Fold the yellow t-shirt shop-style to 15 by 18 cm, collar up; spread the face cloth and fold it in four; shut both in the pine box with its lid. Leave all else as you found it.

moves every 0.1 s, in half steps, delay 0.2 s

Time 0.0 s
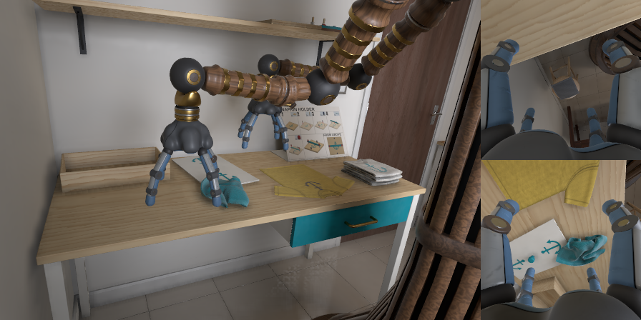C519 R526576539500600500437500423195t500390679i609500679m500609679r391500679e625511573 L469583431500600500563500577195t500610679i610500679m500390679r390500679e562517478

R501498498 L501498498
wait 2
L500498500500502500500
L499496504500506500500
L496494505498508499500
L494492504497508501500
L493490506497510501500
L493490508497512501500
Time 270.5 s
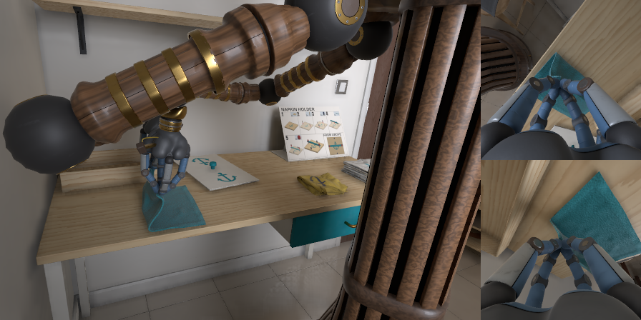C519 R429596503476596489538499408002t500490678i512502678m502511677r489498679e535533565 L449595452485599499408485463001t500509678i512498679m502489677r492498678e437531351

R542524514494500510500 L542524514498500510500
R538528513494500510500e565530510 L535528514501500509500
R534532511496500511500 L532532511501500509500
R526530510496500509500 L527530508499500508500
R521526506497500507500 L521524506500500506500
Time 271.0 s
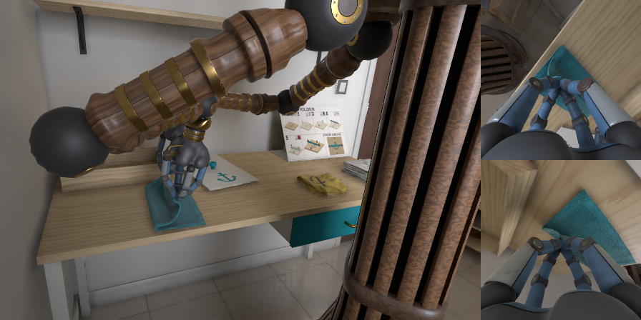C519 R440602507465592483538498408002t500490678i512502678m502511677r489498679e556543570 L460602456476597498410477463001t500509678i512498679m502489677r492498678e438536361

R514518503499500504500 L514518503
R509510499499500502500 L508510501501500503500
R504502500 L503504499
hold
hold
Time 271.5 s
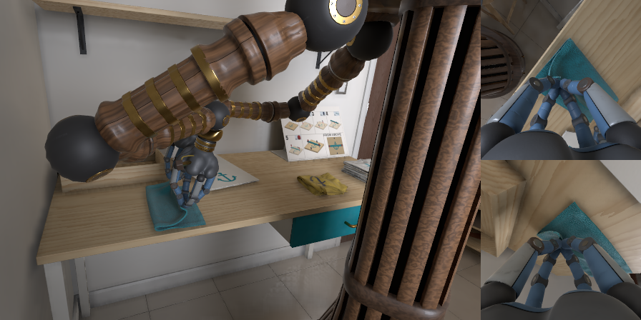C519 R445608509459589481538498408002t500490678i512502678m502511677r489498679e566548570 L464608458471596498411472463001t500509678i512498679m502489677r492498678e439540366

hold
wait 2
R499500497
L501500498
hold
hold
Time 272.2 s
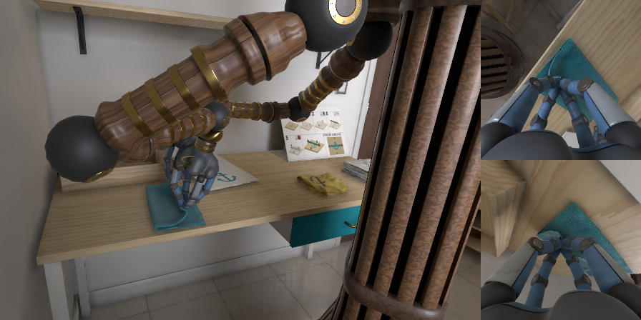C519 R445609509459589481538498408002t500490678i512502678m502511677r489498679e566548570 L464608458471596498411472463001t500509678i512498679m502489677r492498678e439540366

hold
L503498499
L504498500
R504500500 L506500500
R508500501 L510500502
R509500504 L514500503
R509500504 L517500505
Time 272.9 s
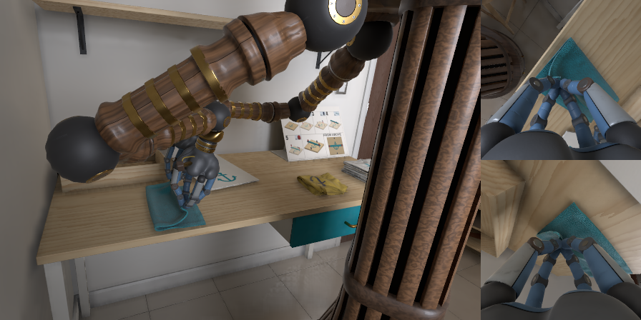C519 R445609509459589481538498408002t500490678i512502678m502511677r489498679e566548570 L465609458471596498411472463001t500509678i512498679m502489677r492498678e439540366

R510500502 L517500505
R510500502 L514500503e496494516
L510500502e489484517
R504500500 L506500500e489484513
hold
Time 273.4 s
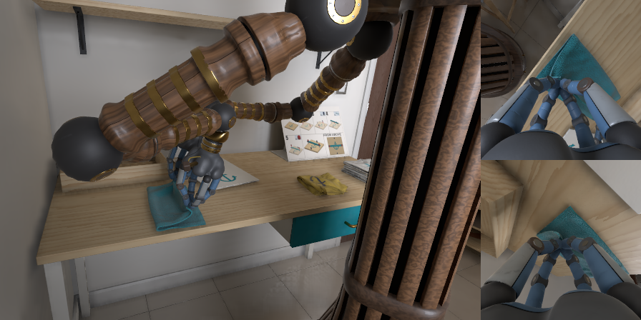C519 R447609510459589481538498408002t500490678i512502678m502511677r489498679e569548570 L469609460470595498411472463001t500509678i512498679m502489677r492498678e439541370

L503498499
hold
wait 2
R502498501
L504500500
R502500501 L506500500
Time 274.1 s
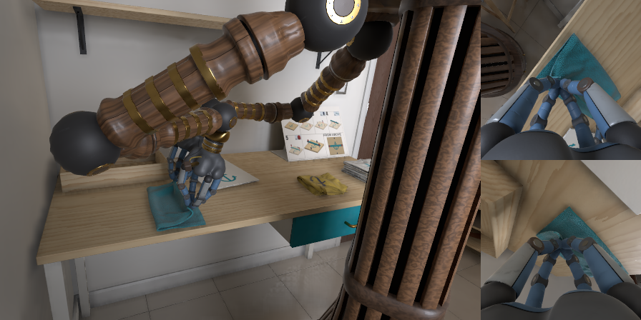C519 R448609510459589481538498408002t500490678i512502678m502511677r489498679e569549570 L469609460471596498411472463001t500509678i512498679m502489677r492498678e438539371

R504500500 L509502499
R506502500 L511502500
L511502500
R504500501 L509500499
hold
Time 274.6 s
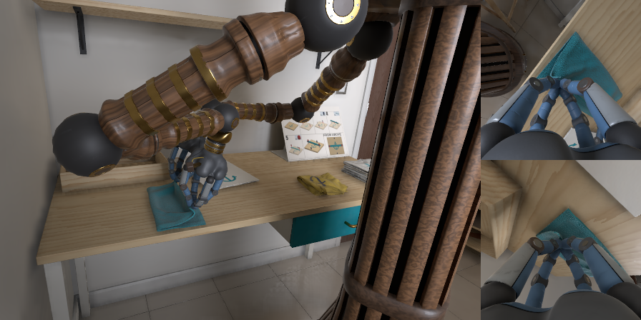C519 R448610511459589481538498408002t500490678i512502678m502511677r489498679e570549570 L471610460471596498411472463001t500509678i512498679m502489677r492498678e438540372

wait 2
Rt500523484i468498476m498468477r534502474 Lt500477484i466502474m498530477r531502475
Rt500510492i483498488m498483489r518502487 L503500499t500490492i482502487m498515489r514502488
Rt500495499i502498498m498502499r498502497 Lt500506498i501502497m498497499r495502498
Rt500490501i509498501m498509502r491502500 Lt500511500i508502500m498490502r487501501
Rt500490501i510498501m498511502r490504500 Lt500511501i509502501m498488503r486501503
Rt500492501i508499502m499510503r491503501 Lt500507502m499492503r491500503
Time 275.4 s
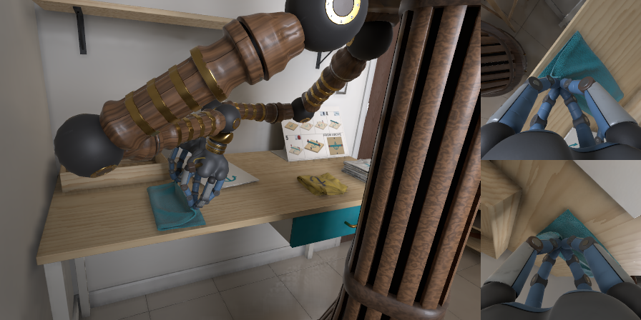C519 R448610511459589481538498408004t500488678i512502677m502512677r487497678e570549571 L472610460471596498411472463002t500511677i513499678m501489676r491499676e439541373

Rt500498500i503500501m500504501r497501501 Lt500502501i503500501m500497501r497500501
Rm500500501r500499501
Ri499500500m500499500 Lt500499500m500501500
Rt500501500
Rm500499499
hold
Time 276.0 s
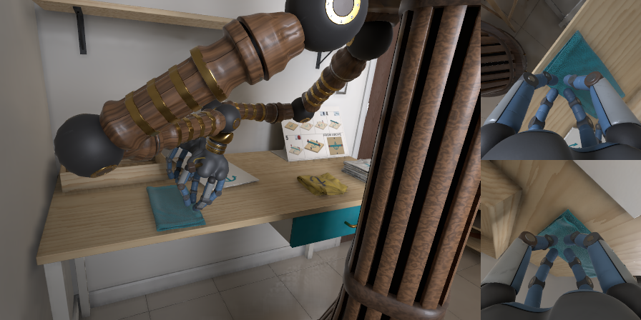C519 R448610511459589481538498408022t500479679i521500679m500521679r479500679e570549571 L472610460471596498411472463022t500521679i521500679m500479679r479500679e439541373

hold
R504496500t500494500i506500500m500506500r495500500 L504496500t500506500i506500500m500494500r494500500e494490504
R508492501499502497500t500493500i507500500m500507500r494500500 L508492501499500497500t500507500i507500500m500493500r493500500e487480510
R513486505501506492500 L513486505500502494500e485476511
R513482505503508488500r497500500 L513482505500502489500e484478507
R508478501503510486500 L508480501499506487500e487480495
R503478499502514484500 L501478498500510485500
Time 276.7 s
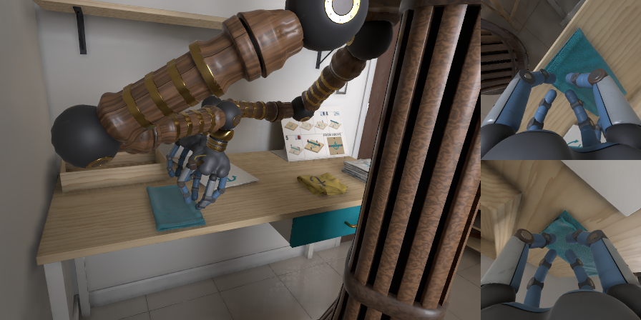C519 R450608512462591483535497407035t500473679i527500679m500527679r473500679e570548571 L474608461474596499410475464035t500528679i527500679m500473679r473500679e437537375

R498476499502516484500 L497478497500512485500
R498478499503516482500 L493478495500512485500
R497480501503516482500 L490480494500514485500
R494480504504514484500 L484480492500514485500
R494480504504514484500 L481482488500512485500
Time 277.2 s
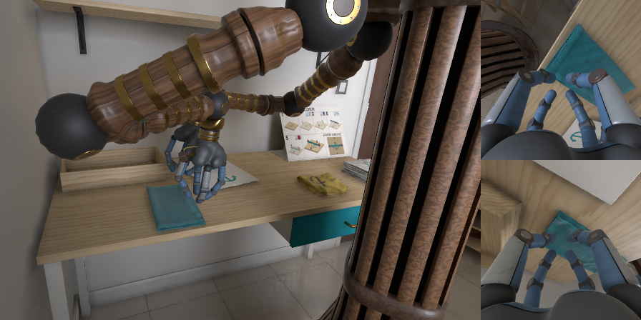C519 R451602513475596489521495402035t500472679i528500679m500527679r473500679e560543571 L474602461487599500404488473036t500528679i528500679m500472679r472500679e434532370

R496482505501514486500 L478484489499510487500
R497488503502510490500 L480490490499508491500
R497494503502506494500 L488494493500504494500
R502496501
hold
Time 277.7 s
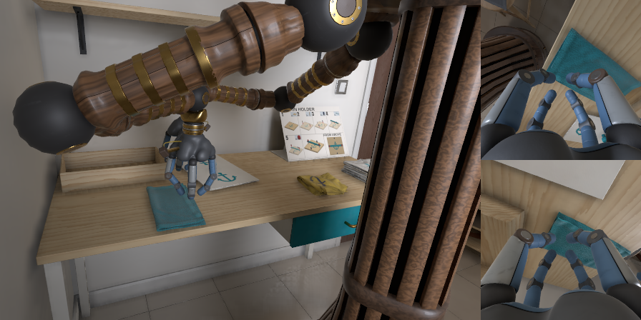C519 R449598514486599494509495401035t500472679i528500679m500527679r473500679e550539570 L469599458499600500401499483036t500528679i528500679m500472679r472500679e432527362

hold
L503498499
L501498498500502500500
R504500495 L499498497
R506500491500502500500 L495500496500502500500
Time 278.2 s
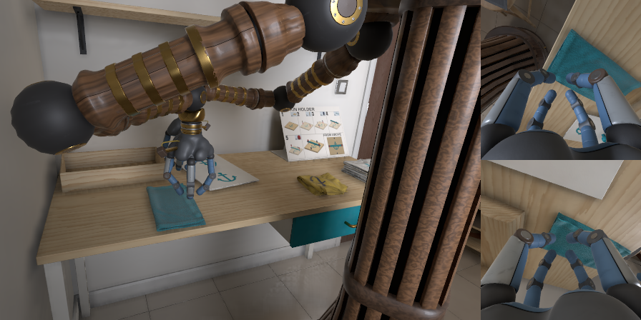C519 R449598514486599494508495400035t500472679i528500679m500527679r473500679e549538570 L468598458500600500401500483036t500528679i528500679m500472679r472500679e433527361

R510498485498504499500 L488500493501506498500
R516498476498506499500 L483498489501508498500
R521500469498508499500 L475498486503510499500
R523500462498510499500 L469500481503514497500
R526500454498512499500 L465502480503516497500
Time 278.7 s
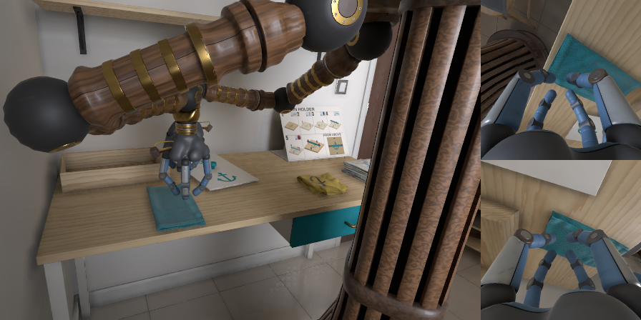C519 R452598510487599494505494400035t500472679i528500679m500527679r473500679e550540569 L465598456501600500401501489036t500528679i528500679m500472679r472500679e432525358

R529502447497512501500 L463502479503518497500
R530502445497512501500e500520483 L465504480504520495500
R529502447498514499500e497518481 L467504481502520494500
R529504447498514499500e495522479 L470506484501518496500
R528506444496514499500 L475506486503518497500
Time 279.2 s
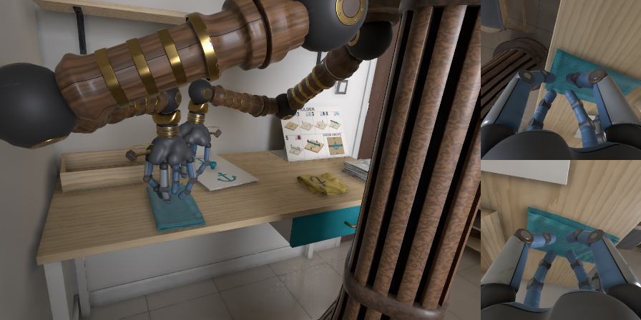C519 R459599497485599493493492401035t500472679i528500679m500527679r473500679e551546565 L455599451506600503400505506036t500528679i528500679m500472679r472500679e433520347

R527504446496514500500 L481506488503520497500
R527504446497514501500 L487506490504520495500
R527506446498512499500 L492508493503516497500
R527510442498510499500 L497510497503514497500
R525512437498510499500 L499512497503510499500
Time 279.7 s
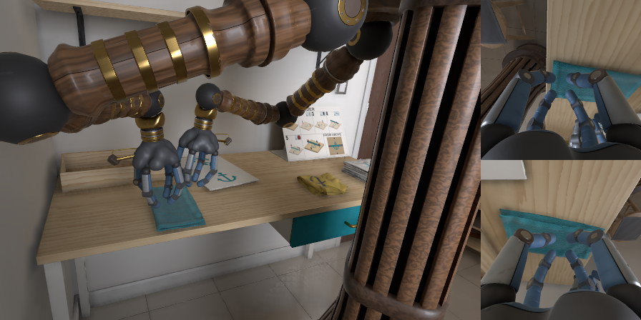C519 R467600482485599493479490403035t500472679i528500679m500527679r473500679e551553559 L449602447510599505403509524036t500528679i528500679m500472679r472500679e434517342

R524516432498510499500 L499512497501508498500
R524520434498510499500 L501516498501508498500
R521524440498510499500 L502520501503506499500
R516528455498510499500 L502522501503506499500
R512530470498508499500 L503526499503506499500
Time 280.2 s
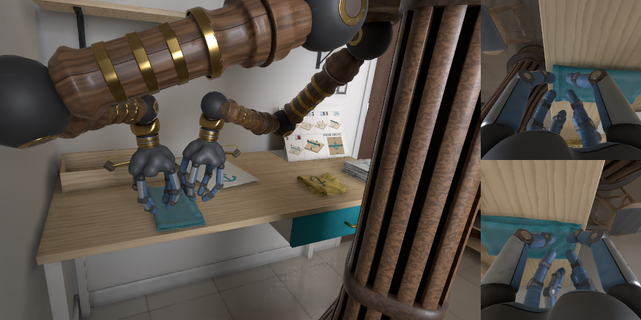C519 R473605464485599493470488405035t500472679i528500679m500527679r473500679e548560548 L448606447513599506406511534036t500528679i528500679m500472679r472500679e435518340

R508532486497506501500 L502530501500504500500
R503534497 L502532501500502500500
R503534503500500500500 L502530501
R504528501 L502528501
R503518499 L502518501
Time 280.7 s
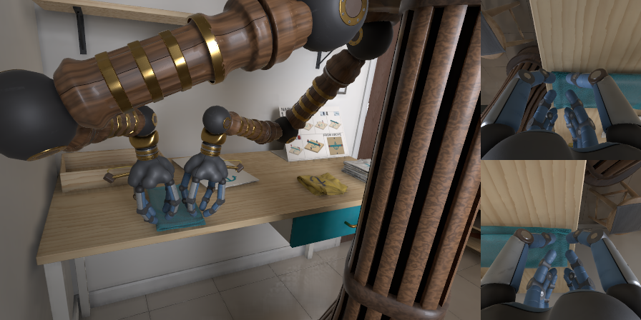C519 R475615459485599493464487407035t500472679i528500679m500527679r473500679e550566543 L448614447515599506408511537036t500528679i528500679m500472679r472500679e437522341

R502510501 L503510499
R502504501 L504504500
hold
L502498501
R504500501
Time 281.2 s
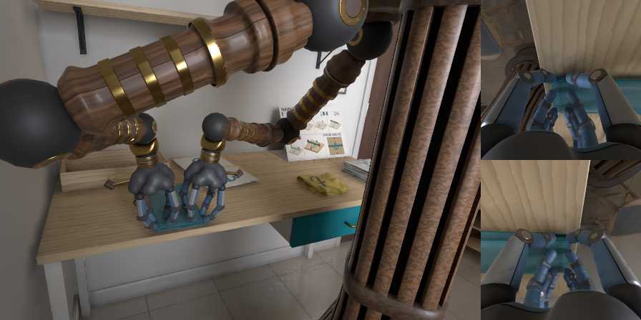C519 R475619458485599493464488407035t500472679i528500679m500527679r473500679e551567542 L448618447514599506408511537036t500528679i528500679m500472679r472500679e438524341

hold
R502502501 L504500501
R500504500 L504502501
R502504501 L504504501
R502504501 L502504501
R502506501 L502504501
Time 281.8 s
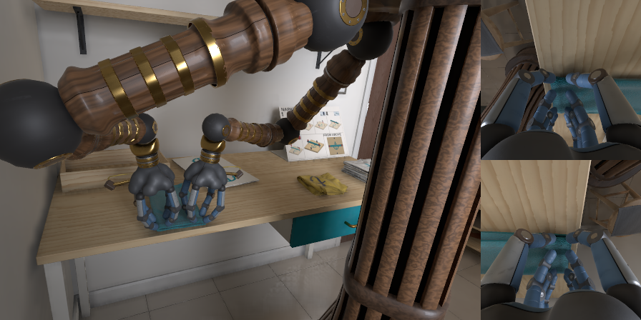C519 R474619458485599493464488407035t500473679i528500679m500527679r473500679e551567542 L448619447514599506408511537036t500528679i528500679m500472679r472500679e438524341

L504504501
hold
Rt500498501
Ri501500501r499500500
hold
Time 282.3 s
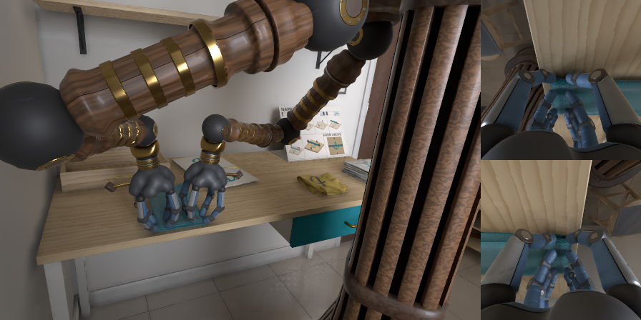C519 R474620459485599493464488407035t500473678i527500678m500527679r473500679e551567542 L448620447514599506408511537035t500528679i528500679m500473679r472500679e438525341

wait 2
R501504498t500503501i496500500m500495500r505500500 Lt500495500i495500500m500505500r505500500
Rt500504501i495500500 L504502501
Rt500504500m500495500r505500500 Lt500495500i495500500m500505500r505500500
Rt500505500i496500500m500495500r506500500 Lt500495500i495500500m500506500r505500500
Rt500504500i496500500m500495500r506500500 L503502499t500495500i495500500m500506500r505500500
R502506501t500504500i496499500m500494499r507500499 Lt500495500i495500500m500506500r506500500
Rt500504500i495499500m500494499r507500499 Lt500495500i495500500m501507499r507500499
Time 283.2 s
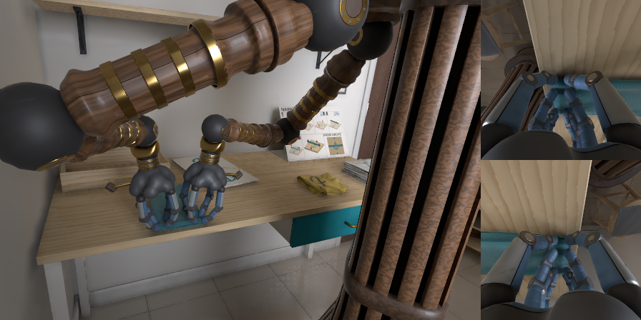C519 R474620458485599493464488407024t500479678i522501679m500523679r477500680e551567542 L448620447514599506408511537025t500522679i522500679m500477679r477500679e438525341

Rt500504500i495499500m500494499r507500499 Lt500494500i495500500m501508499r508500499
Rt500504500i495499500m500495500r507500499 L502504501t500494499i494500499m501508498r504500498
Rt500499500i497499500m501494500r508500499 Lt500494499i494500499m500503498
Rt500499500i500499500m501493499r508499499 Lt500498499i493500499
R503504499i500499499m501491498r504500498 Lt500498499i497500499m500505498r504501498
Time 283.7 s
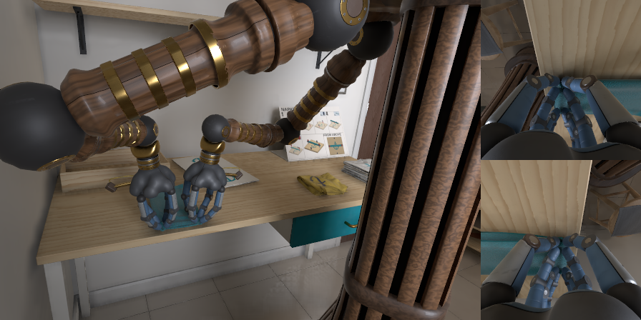C519 R474620458485599493464488407014t500484679i517501679m499517680r483501680e551567542 L449620447515599507408511537013t500515680i517500680m500482681r480499681e438525341

Rt500505498i492499496m501490495r511500494 Lt500489493i484500490m501520490r518501490
R504506501t500515491i477499487m500476484r525500484 Lt500479487i471500479m501533479r532501480
Rt500524485i466499477m500464473r536500474 L500502500t500473481i462501470m501541469r540501471
Rt500525483i465499474m500464471r538499470 L500502500i463501471r535501474
R504506501
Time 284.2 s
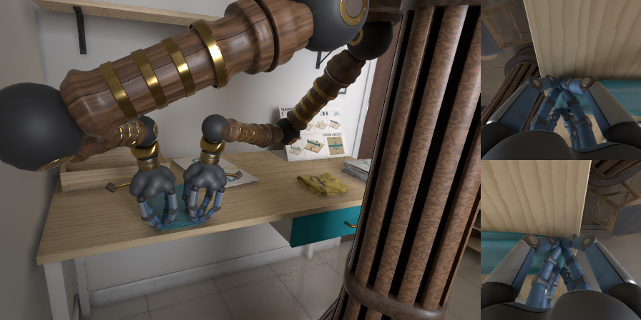C519 R474620458484599493465487407006t500485678i513501677m500511679r489501679e551567542 L449620447515599507408511537007t500512678i513499679m499485679r485499678e438526341

Rt500522485i467498475m500467473r536500471 L501504498m501538471
hold
hold
hold
R504506501m500467474 L502506501
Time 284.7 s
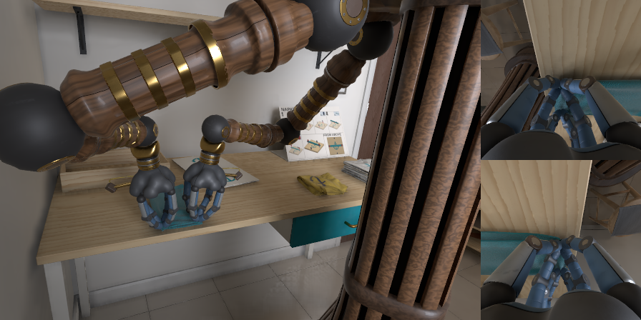C519 R474620458484598492465487407000t500492675i510500676m500508677r490500678e551567542 L449620447515599507408511537006t500512678i513499678m499486679r486499677e438526341

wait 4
L503504499
R502506501
hold
L504504501
hold
R502506501
L504506500
Rt500517487
L504504501
hold
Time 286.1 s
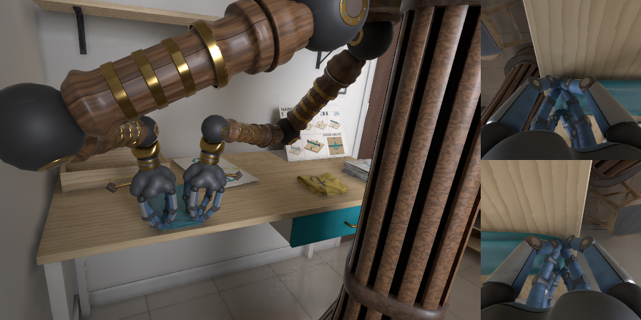C519 R474620458485599493465487407000t500492675i511500676m500508677r490500678e551567542 L449621447514599506408511537006t500512678i513499678m500486679r486499677e438526342

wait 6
R502496501 L504496501
R501486503 L503484503
R500476506 L500472506
R498464510499500502500 L499462508
R499460514 L499460513
